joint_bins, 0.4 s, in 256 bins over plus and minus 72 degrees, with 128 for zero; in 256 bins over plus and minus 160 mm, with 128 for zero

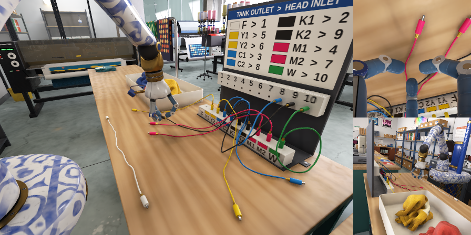R joints -19 34 10 100 -13 43 -1, 512 212 903, 10 -1 -99, 78 62 7, 24, tips 0 -20 133, 17 10 133, -18 10 133. Torso joints 528. Base. Camera 289 -338 1190, 41 80 -44, 88 -47 -3

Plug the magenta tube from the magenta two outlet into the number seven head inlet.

129 136 134 123 128 132 115 43 128 128 128 128 128 128 128 128 128 128 128 128 128
